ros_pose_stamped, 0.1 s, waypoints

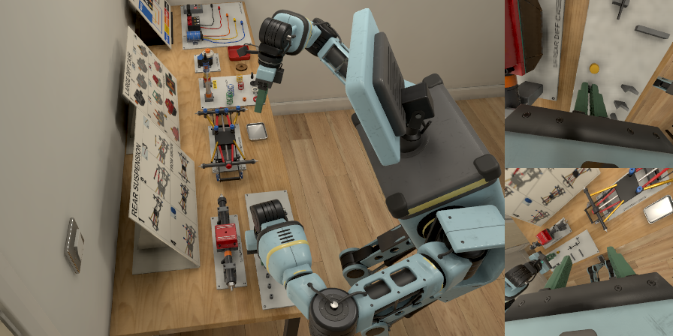R 451 -285 304, 21 21 -95, -28 -92 -27, 66. L 479 72 27, 0 0 -100, -100 -1 0, 6. Base. Camera 603 755 1147, -8 -68 -73, -99 12 0
right_pose: {position: {x: 0.4514, y: -0.2855, z: 0.3038}, orientation: {x: -0.976, y: 0.156, z: -0.087, w: 0.123}}
right_gripper: {position: 0.0662}
left_pose: {position: {x: 0.4791, y: 0.0719, z: 0.0271}, orientation: {x: -0.712, y: 0.702, z: 0.000, w: 0.001}}
left_gripper: {position: 0.0055}
base: {forward: 0.0000, left: 0.0000, turn_left: 0.000}

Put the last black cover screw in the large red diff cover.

right_pose: {position: {x: 0.4524, y: -0.2854, z: 0.3038}, orientation: {x: -0.975, y: 0.163, z: -0.084, w: 0.124}}
left_pose: {position: {x: 0.4791, y: 0.0719, z: 0.0286}, orientation: {x: -0.708, y: 0.706, z: -0.001, w: 0.002}}
left_gripper: {position: 0.0000}
base: {forward: 0.0000, left: 0.0006, turn_left: 0.000}
